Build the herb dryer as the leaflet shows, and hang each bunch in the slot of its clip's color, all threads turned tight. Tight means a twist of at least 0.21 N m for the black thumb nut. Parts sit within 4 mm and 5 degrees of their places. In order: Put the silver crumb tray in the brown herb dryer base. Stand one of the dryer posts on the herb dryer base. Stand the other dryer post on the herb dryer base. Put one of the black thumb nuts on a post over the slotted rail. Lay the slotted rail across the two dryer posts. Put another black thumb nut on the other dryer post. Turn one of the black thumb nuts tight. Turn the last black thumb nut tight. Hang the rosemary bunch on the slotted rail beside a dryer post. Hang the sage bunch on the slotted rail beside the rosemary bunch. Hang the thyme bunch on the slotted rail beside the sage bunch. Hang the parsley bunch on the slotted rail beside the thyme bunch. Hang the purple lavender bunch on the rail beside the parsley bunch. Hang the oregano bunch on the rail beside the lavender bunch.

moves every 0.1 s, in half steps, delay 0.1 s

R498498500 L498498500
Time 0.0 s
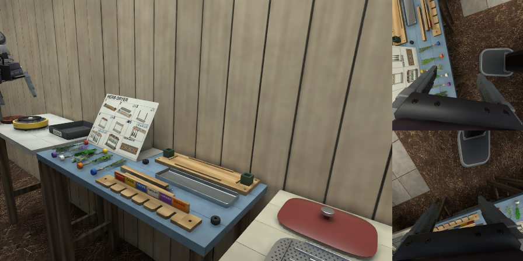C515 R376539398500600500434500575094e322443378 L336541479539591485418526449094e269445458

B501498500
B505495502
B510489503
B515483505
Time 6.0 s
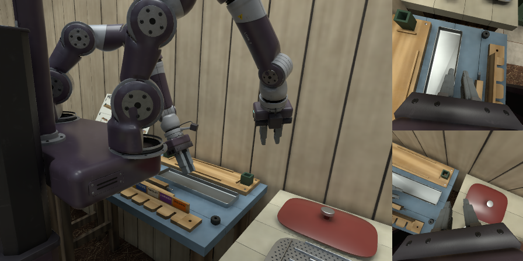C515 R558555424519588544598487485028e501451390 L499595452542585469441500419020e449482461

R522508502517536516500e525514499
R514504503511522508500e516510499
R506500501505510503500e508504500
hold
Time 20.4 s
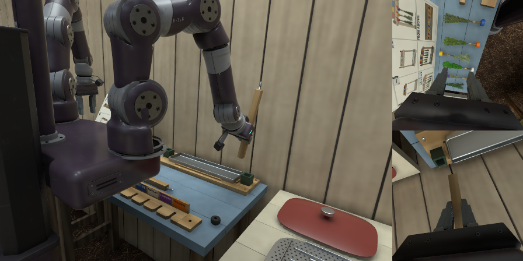C515 R550568465544557570420488559021e499471405 L380560520500600500441500419046e387452473

R520554502493494482500e514562511 Le502498502
R507548504e505554507 Le500498500
R502532502499500496500e502538502 Le500498500
R498516500500500498500e502518502
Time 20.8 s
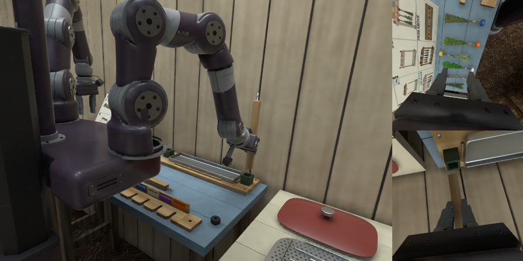C515 R554578466547555569417499556021e503483407 L380560520500600500441500419046e387452473

Re502506500
hold
hold
R500504500
R500510502500502500500e494512501 Le500498500
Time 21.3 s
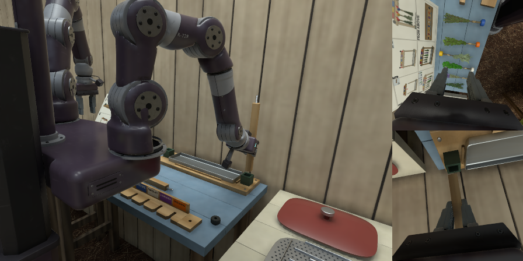C515 R554579466547554569417500556021e503485408 L380560520500600500441500419046e387452473

R497516504498504502500
R497516504498506502500
R498516502
R498514500
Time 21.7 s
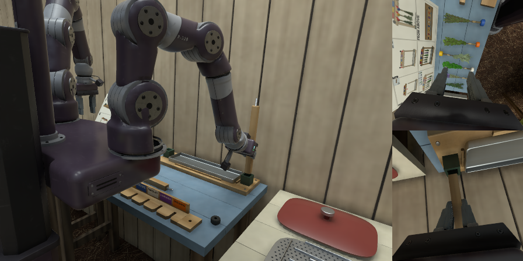C515 R554583467548556568419500558021e502488409 L380560520500600500441500419046e387451474

R500514498
R500514498e500516500 Le500500502
R500518498e500520498
R498522498e500526500 Le501502496
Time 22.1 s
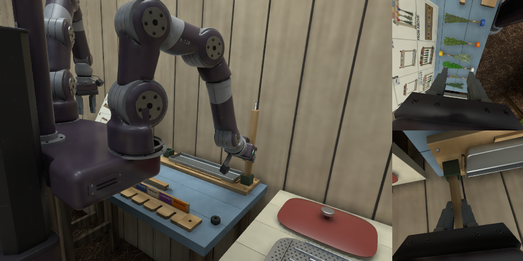C515 R554587467548556567419500559021e503491410 L380560520500600500441500419046e387451474

R498526498e502528500 Le500500498
R498524498500498500500e504524501 Le500496502
R500518498e506516501
R500510498e502512500 Le500498500
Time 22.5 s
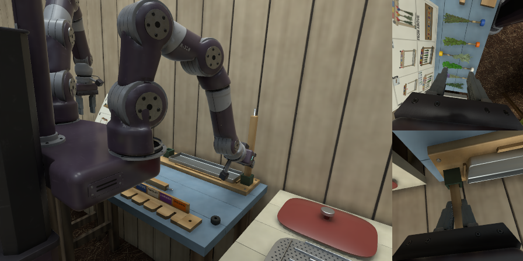C515 R554592467548556568419500558021e503497410 L380560520500600500441500419046e387452473

R500504498
hold
hold
hold
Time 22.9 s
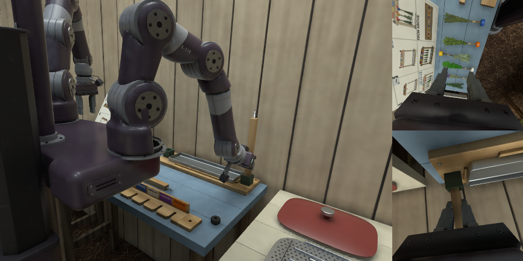C515 R554594467548556568418500558021e504498410 L380560520500600500441500419046e387451474

R500500498500500500521
hold
hold
hold
R495496493
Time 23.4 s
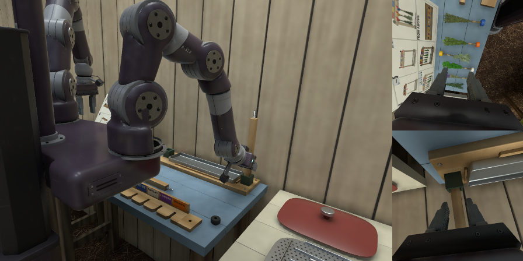C515 R554594467548556568418500558042e504498410 L380560520500600500441500419046e387451474

R489492483
R480482469
R473472452500500502500
R473462443501502506500e488450469 Le500498500
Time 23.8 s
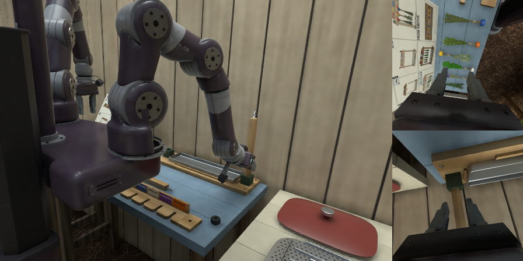C515 R552592464548556568418500558042e502496408 L380560520500600500441500419046e387451473

R478452447503504515500e499436473 Le502500500
R474452460503506523500e498432479 Le500502500
R457456479505506526500
R435466499508508532500
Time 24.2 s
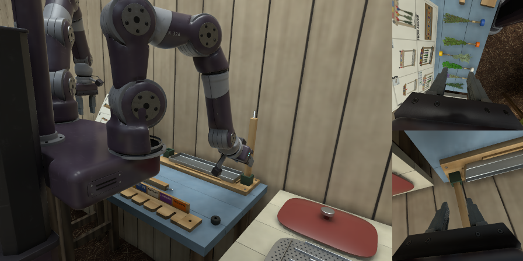C515 R545583453544559567421491560042e500483402 L380560520500600500441500419046e387452474

R409480516508512542500e471454512 Le500502500
R388492526507518555494e479454532 Le500502500
R375504531503522564500e479460543 Le500502500
R370514535500524571500
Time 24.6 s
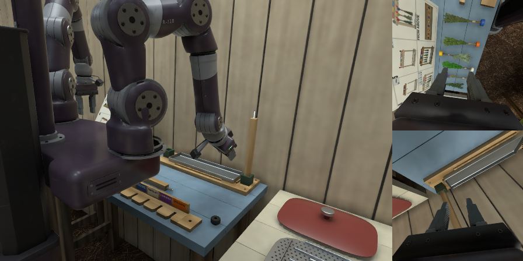C515 R527578456533567566434465567036e493472404 L380560520500600500441500419046e387452473

R370520535495528574500
R371522533491530574500
R373522533487532573500
R373526531481532572500
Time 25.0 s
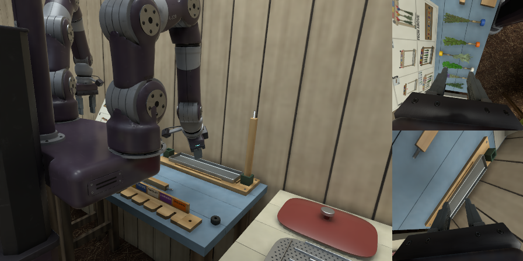C515 R500581464509580559475444579036e487468414 L380560520500600500441500419046e387452473

R375530531476534569500
R373532531472536566500
R371534531471534561500
R371540531468532557500
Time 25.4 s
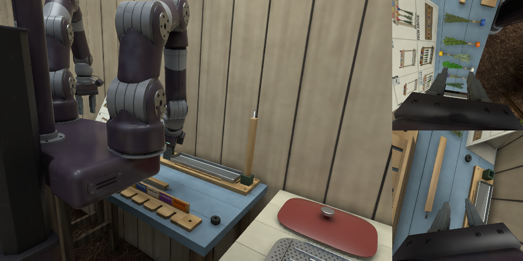C515 R474587471483587547525458587036e480469429 L380560520500600500441500419046e387452473

R376544528468530548500
R391546524472524539500
R414544519480518529500
R443540511488510518500
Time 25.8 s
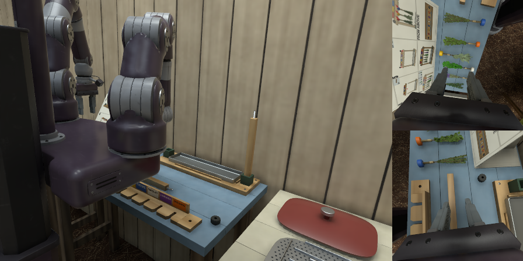C515 R449597479463587534554490584036e470479445 L380560520500600500441500419046e387452473

R468532506494504509500
R485520501499502504500
hold
hold
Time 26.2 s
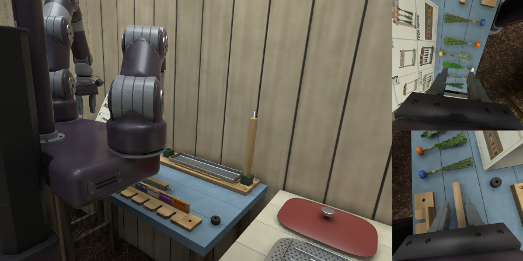C515 R440604481458585531559500581036e466486450 L380560520500600500441500419046e387452473

hold
R500500498
R502502498
R509508496498500502500
R511520496
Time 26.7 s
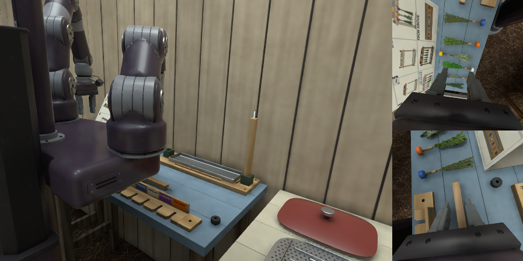C515 R440605481458585531559500581036e466487450 L380560520500600500441500419046e387452473

R507532497
R503536496
R501530496
R500518498
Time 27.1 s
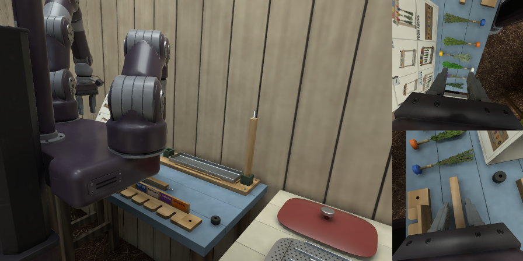C515 R442611481457585530559501581036e467493452 L380560520500600500441500419046e387452473

R500506498
hold
hold
R500498498500500500480
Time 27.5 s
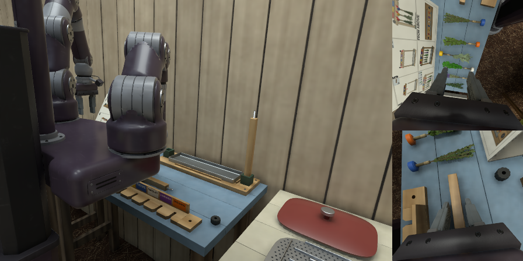C515 R442614481457585530559501581036e467495453 L380560520500600500441500419046e387452473

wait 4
R501500496500500500493
R501500496500500500504
hold
hold
hold
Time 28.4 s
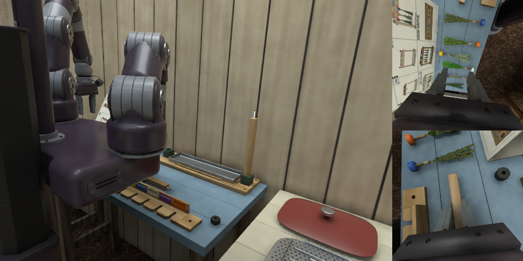C515 R442614481457585530559501581021e467495453 L380560520500600500441500419046e387452473

hold
R500486498
R500470498
R504444501503496496500
R511420504508492491500
R529402520521484478500
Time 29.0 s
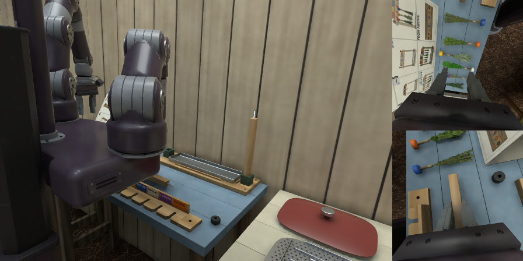C515 R442607481458585531558500581021e467489451 L380560520500600500441500419046e387452473

R546396534532474462500
R557400542537466448500
R562410545536464442500
R556426544530468445500e496464442
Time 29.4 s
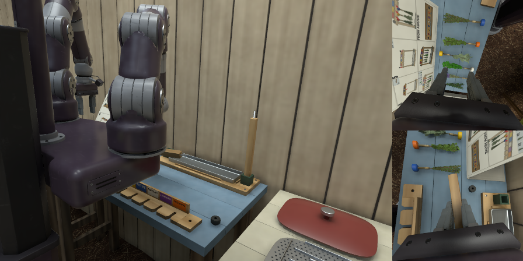C515 R451586488473587542538470587021e468471438 L380560520500600500441500419046e387452473

R549438541525472448500e496490438 Le500500498
R546444536520474451500
R542448533516474452500e501542414 Le500498502
R541452531514476452500e500546433 Le500496502
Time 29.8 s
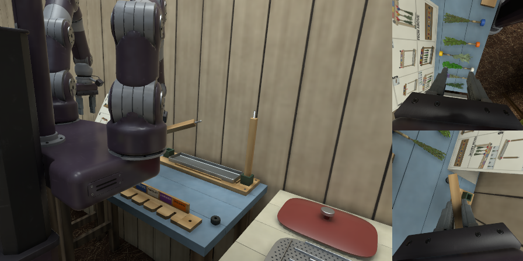C515 R462573497494584554501446584021e467468424 L380560520500600500441500419046e387452473

R547450538513476448500e497534463 Le500496502
R553446552511474437500e495518493
R553450560510472433500e493514515 Le500500500
R548460565507476436500e492520527 Le500498500
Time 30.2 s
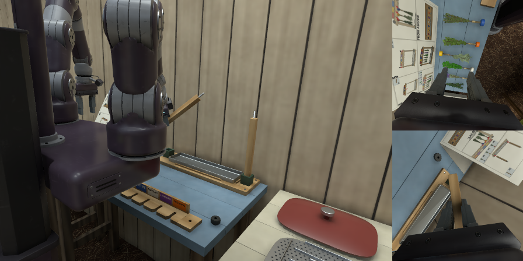C515 R472563505515578561463448577021e467475416 L380560520500600500441500419046e387451473

R534476562505480444500
R517502557502484449500
R498530549500486451500
R480554539498486449500
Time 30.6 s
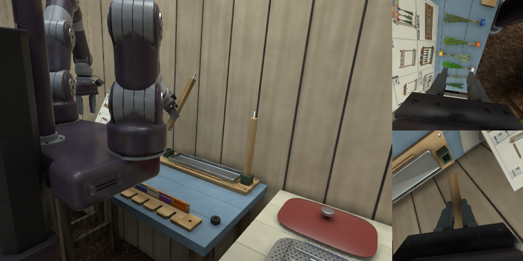C515 R480559519535567566433469567021e465481424 L380560520500600500441500419046e387451474

R468570526496486452500
R466576515497490463500
R474568509499492477500
R485548505500496490500
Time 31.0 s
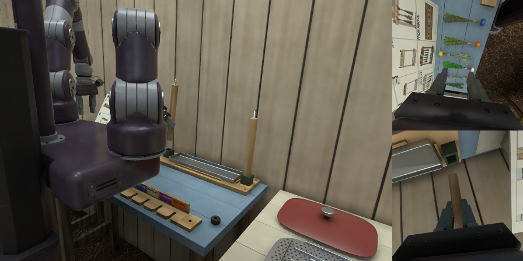C515 R474573526550555567421497562021e457497435 L380560520500600500441500419046e387451473

R496526501
R500510498
hold
hold
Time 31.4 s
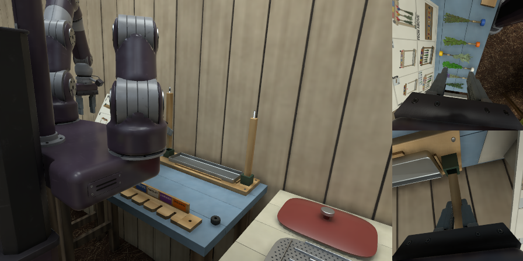C515 R473581527551553568420500560021e455504438 L380560520500600500441500419046e387451473

R500504500498500500500
R502512502496502499500
R502514500
R500512498
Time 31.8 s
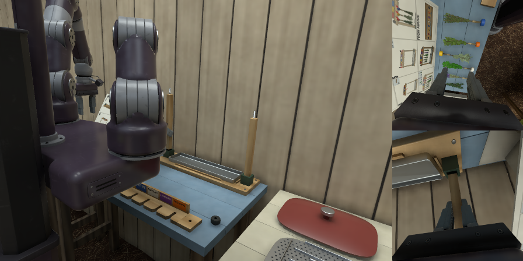C515 R473583528552554566421502561021e455505439 L380560520500600500441500419046e387451473

R501512496
R501514496
R500520498
R500524498
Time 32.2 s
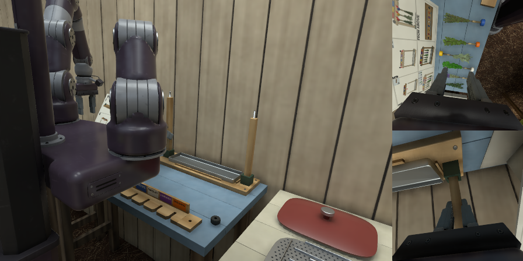C515 R473586528552554566421502561021e455507440 L380560520500600500441500419046e387451473

R500524498
R500522498
R500516498
R500508498
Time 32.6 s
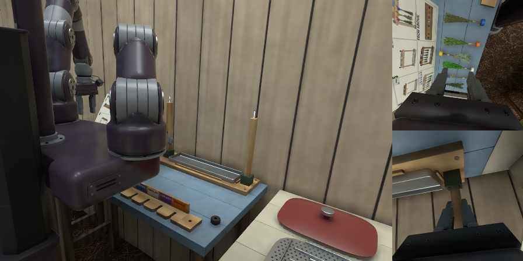C515 R473592528552554566421502561021e454512441 L380560520500600500441500419046e387451473

R500504498
hold
hold
R500502498500500500521 L509508498
R499500496 L521522496
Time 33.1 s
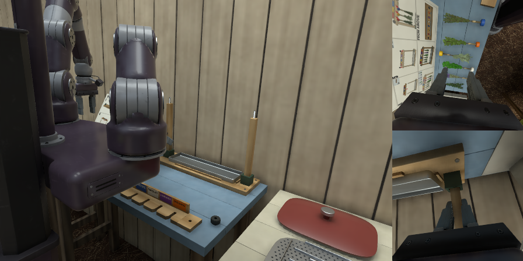C515 R473593528552554566421502561021e454513441 L380560520500600500441500419046e387451474

R492494488 L540540494500508500500
R487486475 L561554492500516500500
R480480457500500502500 L582566488502528500500
R481474443499502504500 L600574488502538500500
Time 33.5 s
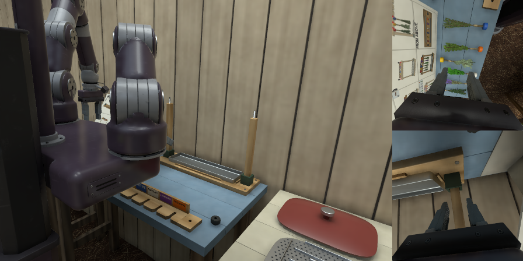C515 R471592526552554566421502561042e453511440 L388569520500600499437500422046e390454479

R496472428503510513500 L611572486500544498500
R517472418507516524500 L617564487500548498500
R535472407509524535500e528434444 L623554487502548498500e545526521
R551472402512530541500e533426448 L627546487503548496500e587542514
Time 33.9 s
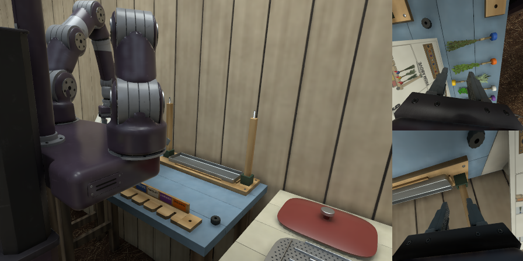C515 R470586511550557565424492565042e454501430 L411585517499600499416499446046e405464489

R559474402513536548500 L627540487500544498500e590540510
R563476405510542551532e541428451 L619536488500538498500e550522504
R564480405510548553500 L596536489501528496500
R564478407510554553500e526468464 L571536494502520498500e554536507
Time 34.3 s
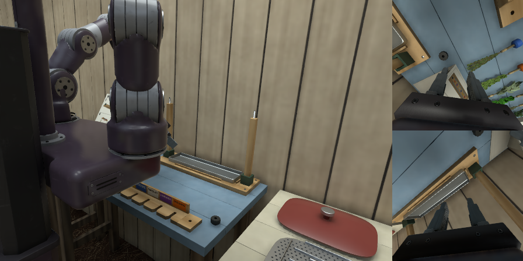C515 R481580491544567560450462578060e462485417 L437594514499600499403499475046e423473490

R564478409508556553500e536426475 L540534496500512498500e529518508
R566478409506558552500e536420485 L517530497e516528510
R563480413504562552500e535434481 L506516499e507516506
R562482415504564548500e535446477 Le502504502
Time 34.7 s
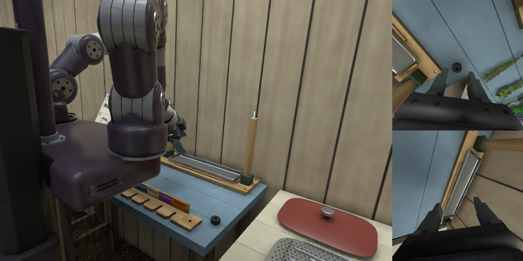C515 R494576472537578550502446584074e470470407 L447602513499600499401499484046e431480491

R564478417503564544500e532454472 L498498498
R564478419502566541500e530458473 Le496500499
R563476421500568539500
R563478421498568538500
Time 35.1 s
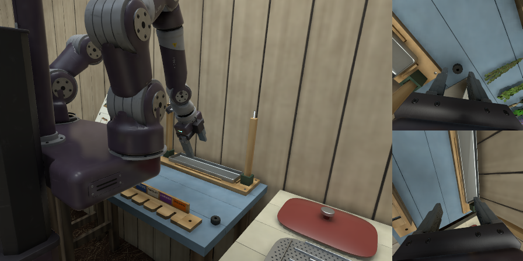C515 R506572453528589537557454568074e477460400 L447602513500600500401500484046e431481492

R561484423497566534500
R558484424494564529500
R556486426492562527500
R556490428491558523500e547478499
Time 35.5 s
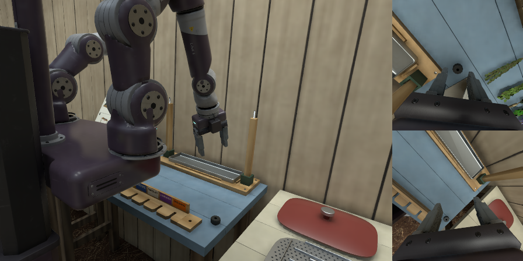C515 R519567437518595526591474531074e485451399 L447602513500600500401500484046e431481491

R556490426490558520500e528496481
R561484414488562520500e524502474
R566480405486564520500e528504475
R571478404485562515500e532506476
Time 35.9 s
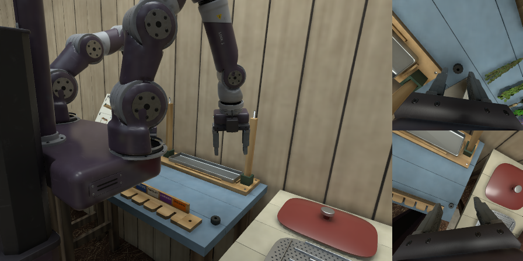C515 R531564422510598515599492490074e493448396 L447602513500600500401500484046e431481491

R572478411483556513500e535506479 L500500500
R563480421486546509500e534510483
R553482433489536506500e528510483
R537486450491522504500e523506488
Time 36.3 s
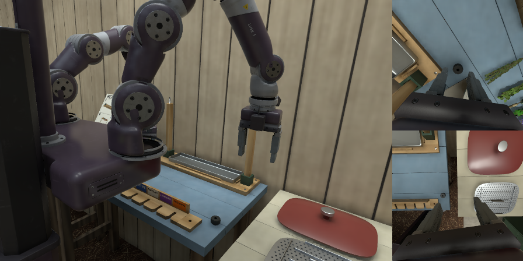C515 R545560403502600504587500452074e499449390 L448603513500600500401500484046e431481491

R523490468494514501500
R511494484
hold
hold
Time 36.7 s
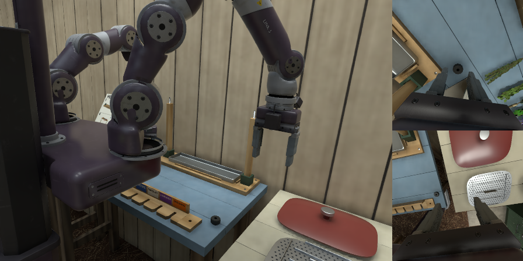C515 R551558396500600501581500441074e503450388 L448602513500600500401500484046e431481491

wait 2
R496498499
L496498499
R496498499
R496498499
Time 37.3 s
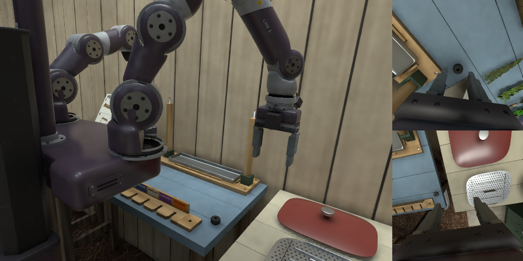C515 R551558396501600500581500441074e502450388 L447602513500600500401500484046e431481491

hold
hold
L496510501502500500500
L495522503
L497534504
